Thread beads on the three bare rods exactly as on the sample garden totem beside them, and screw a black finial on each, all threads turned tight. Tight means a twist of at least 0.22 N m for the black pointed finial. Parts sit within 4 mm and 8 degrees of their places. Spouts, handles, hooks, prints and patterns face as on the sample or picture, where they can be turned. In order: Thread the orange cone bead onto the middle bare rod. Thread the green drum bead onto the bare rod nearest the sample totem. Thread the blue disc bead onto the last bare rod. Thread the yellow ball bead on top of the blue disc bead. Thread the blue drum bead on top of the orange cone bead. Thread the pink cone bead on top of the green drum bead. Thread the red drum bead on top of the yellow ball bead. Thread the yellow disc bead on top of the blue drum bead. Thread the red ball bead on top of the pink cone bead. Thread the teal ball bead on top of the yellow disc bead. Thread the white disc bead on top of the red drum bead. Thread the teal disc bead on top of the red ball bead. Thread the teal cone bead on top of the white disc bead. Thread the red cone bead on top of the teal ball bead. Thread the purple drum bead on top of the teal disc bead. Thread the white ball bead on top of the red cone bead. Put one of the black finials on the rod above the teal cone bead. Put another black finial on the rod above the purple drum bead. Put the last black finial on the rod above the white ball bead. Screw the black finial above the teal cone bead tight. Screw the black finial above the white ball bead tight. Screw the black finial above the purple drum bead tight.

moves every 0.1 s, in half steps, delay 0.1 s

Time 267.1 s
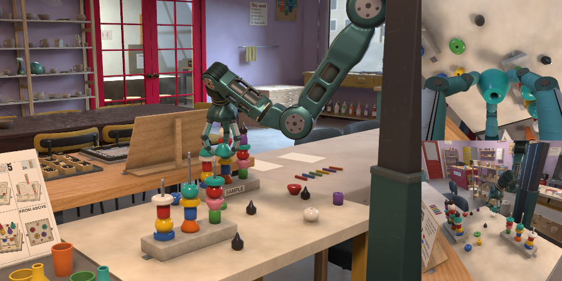C512 R503580622501600500479500402045t500472651i528516652m473516652e557553586

R409460453498484501500i461479475m538480476
R413462444501484502500i461479475m538480476
R419466435501484502500i461479475m538480476
R429470423499486503500i461479475m538480476
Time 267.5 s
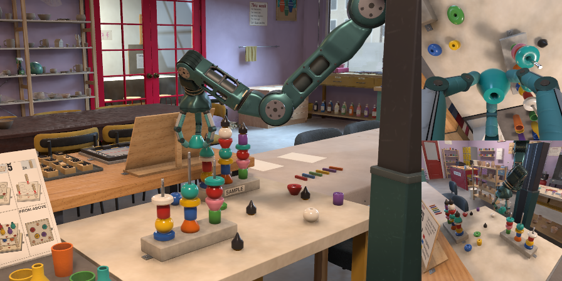C512 R484571611501600500492500400045t500472651i528516652m473516652e542543583

R439476413498490501500i461479475m538480476
R450482404500492500500i461479475m538480476
R458490398i461479475m538480476
R463502395i461479475m538480476
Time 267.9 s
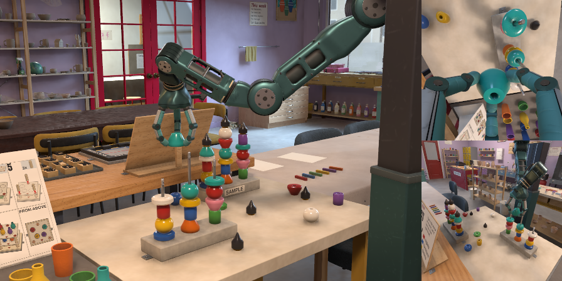C512 R471567592501600500499500400045t500472651i528516652m473516652e533535574

R467514397498502501500i461479475m538480476
R477536407498510501500i461479475m538480476
R485554421498518501500i461479475m538481476
R495558447500518500500i461479475m538481476
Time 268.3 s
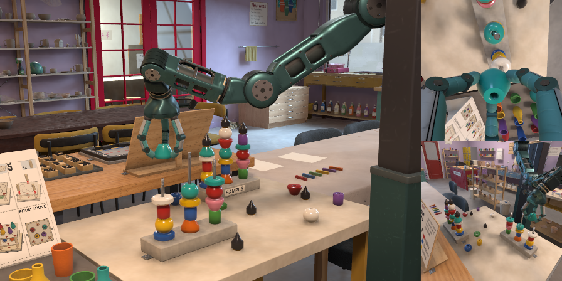C512 R465572571501600500494500400045t500472651i528516652m473516652e528529563

R503548473501516502500i461479475m538481476
R506528490498510501500i461479475m538481476
R502508499498504501500i461479475m538481476
Rt500528486i461479475m539481476
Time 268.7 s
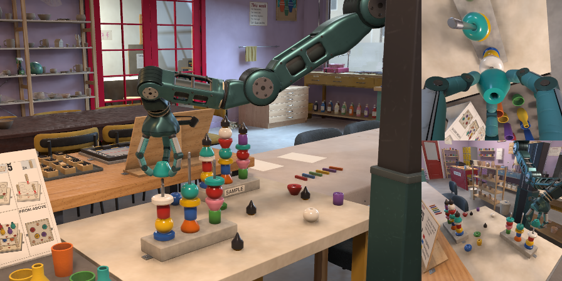C512 R465581565500600500485500401045t500472651i528516652m473516652e527527559

Ri460479475m539481476
R501500502i460479475m539481476
R499508503i460479475m539481476
R499514505i460479475m539481476
R500518504i460479475m539481476
